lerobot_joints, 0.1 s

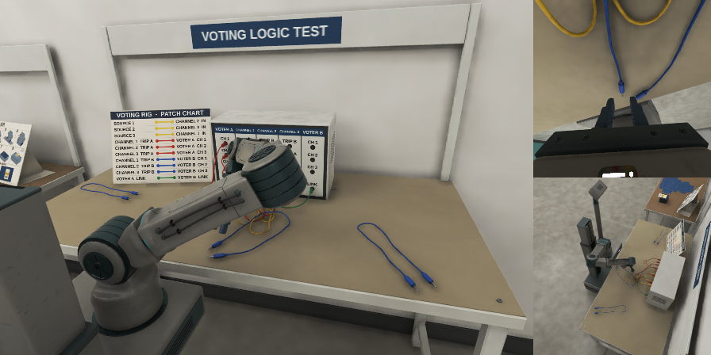R joints -95 -64 -88 124 -40 93 -122, 321 -111 57, -46 21 -86, -41 -91 -1, 27. Torso joints 453. Base. Camera -413 -493 544, 88 28 -39, 29 -96 -4
{"j1.pos": -94.8, "j2.pos": -64.0, "j3.pos": -87.9, "j4.pos": 123.9, "j5.pos": -40.4, "j6.pos": 92.8, "j7.pos": -121.7, "grip.pos": 25, "t1.pos": 453.1, "forward.pos": 0.0, "left.pos": 0.0, "turn_left.pos": 0.0}

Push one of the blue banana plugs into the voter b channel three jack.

{"j1.pos": -94.9, "j2.pos": -65.4, "j3.pos": -90.4, "j4.pos": 126.0, "j5.pos": -42.9, "j6.pos": 90.1, "j7.pos": -120.6, "grip.pos": 25, "t1.pos": 453.1, "forward.pos": -0.1, "left.pos": 0.0, "turn_left.pos": 0.0}
